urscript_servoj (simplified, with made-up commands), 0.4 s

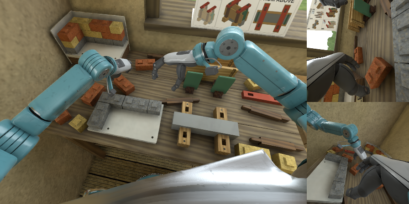R joints 39 48 -33 119 76 -64 8, 439 -131 171, -11 35 -93, 72 67 17, 64, tips 15 7 124, 21 86 125, 4 86 125. L joints 56 15 -59 88 24 -63 -10, 591 30 91, 44 26 -86, -51 86 0, 64, tips 15 -7 124, 21 -86 125, 4 -87 125. Torso joints 326. Base. Camera 129 -16 548, 52 -12 -84, -23 -97 0
right: servoj([0.6840, 0.8326, -0.5718, 2.0738, 1.3189, -1.1162, 0.1405])
right: rq_move(84)
right: set_thumb([0.015, 0.007, 0.124])
right: set_index([0.021, 0.086, 0.125])
right: set_middle([0.004, 0.086, 0.125])
left: servoj([0.9753, 0.2653, -1.0305, 1.5365, 0.4211, -1.1048, -0.1667])
left: rq_move(84)
left: set_thumb([0.015, -0.007, 0.124])
left: set_index([0.021, -0.086, 0.125])
left: set_middle([0.004, -0.087, 0.125])
set_torso([0.326])
set_base([0.000, 0.000, 0.0000])

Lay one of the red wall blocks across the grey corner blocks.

right: servoj([0.4569, 1.1207, -0.3487, 2.0657, 1.5186, -0.9635, 0.0150])
right: set_thumb([0.015, 0.006, 0.124])
right: set_middle([0.004, 0.087, 0.125])
left: servoj([0.9413, 0.2441, -1.0484, 1.4976, 0.3774, -1.0576, -0.1536])
left: rq_move(86)
left: set_thumb([0.015, -0.008, 0.124])
